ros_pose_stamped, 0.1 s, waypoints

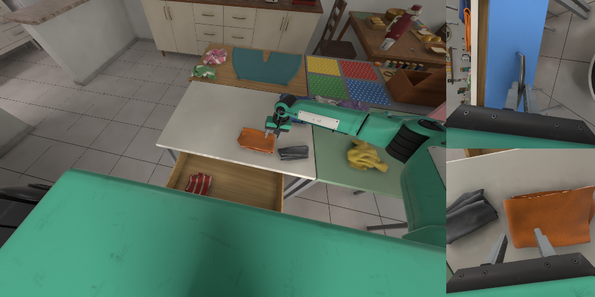R 634 -142 868, 0 0 -100, 0 100 0, 53. L 199 64 719, 87 -14 -46, -46 5 -89, 12. Base. Head 12 58. Camera 122 15 1501, 52 11 -85, 21 -98 0
right_pose: {position: {x: 0.6342, y: -0.1416, z: 0.8679}, orientation: {x: 0.001, y: 1.000, z: -0.002, w: 0.000}}
right_gripper: {position: 0.0529}
left_pose: {position: {x: 0.1991, y: 0.0640, z: 0.7186}, orientation: {x: -0.561, y: 0.646, z: -0.399, w: 0.331}}
left_gripper: {position: 0.0115}
base: {forward: 0.0000, left: 0.0000, turn_left: 0.000}
head: {pan: 0.208, tilt: 1.013}

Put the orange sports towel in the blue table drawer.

right_pose: {position: {x: 0.6309, y: -0.1446, z: 0.8472}, orientation: {x: 0.001, y: 1.000, z: 0.002, w: 0.001}}
left_pose: {position: {x: 0.1984, y: 0.0633, z: 0.7181}, orientation: {x: -0.555, y: 0.654, z: -0.398, w: 0.326}}
left_gripper: {position: 0.0000}
base: {forward: 0.0010, left: 0.0000, turn_left: 0.000}
head: {pan: 0.204, tilt: 1.013}
